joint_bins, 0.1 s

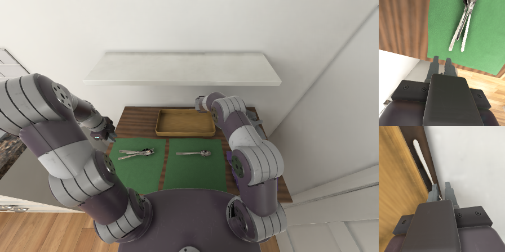R joints -16 39 35 61 -84 20 5, 683 -93 60, 72 -15 -68, 69 0 72, 18. L joints 33 24 -1 118 8 33 -129, 391 381 110, 13 0 -99, -99 0 -13, 18. Torso joints 658. Base. Head 0 52. Camera 18 1 687, 61 0 -79, 0 -100 0

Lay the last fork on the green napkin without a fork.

129 132 121 130 134 126 121 50 128 128 128 128 128 128 128 49 128 128 128 128 128 128
